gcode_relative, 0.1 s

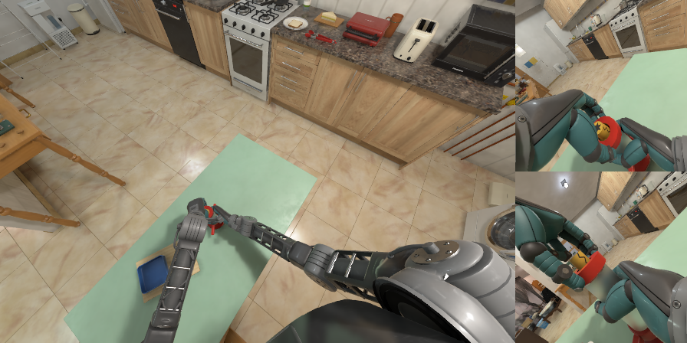R 479 113 920, 18 96 -20, 98 -19 0, 0, tips 16 41 121, 21 60 122, 5 49 123, -12 56 119. L 480 76 992, -1 -1 -100, -100 8 1, 51, tips 17 -9 124, 25 -76 125, 7 -75 125, -11 -43 56. Base. Camera 214 -32 1740, 38 -23 -90, -51 -86 0

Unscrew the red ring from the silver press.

T2 G91 G1 X-0.7 Y0.4 Z0.3 A0.0 B-0.2 C11.2 S35.9
